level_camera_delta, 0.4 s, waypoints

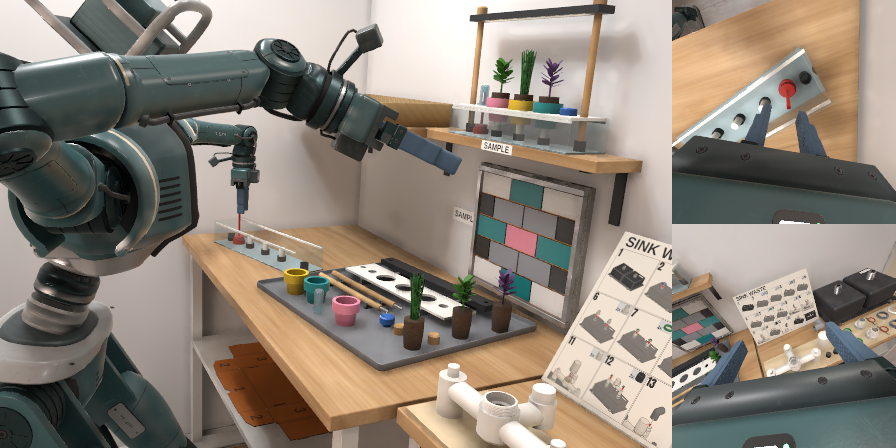R 119 93 755, 90 40 15, 16 0 -99, 110. L -251 404 1804, 0 100 0, 8 0 100, 35. Base. Camera 517, 1 24 97, 100 -5 0

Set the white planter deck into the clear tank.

R500500500 L629499403500481501510 B500500500
